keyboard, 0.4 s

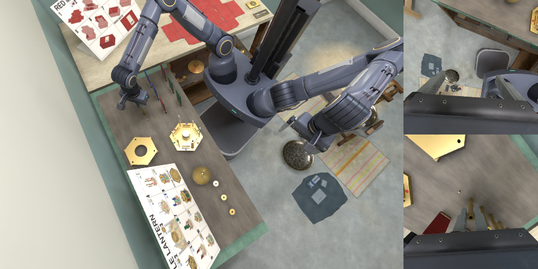R -254 807 426, 0 100 0, -97 0 26, 16. L 363 603 197, 0 100 0, -71 0 71, 110. Base. Camera 908, 5 94 33, 100 -5 0

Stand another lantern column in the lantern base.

R> r14 x16
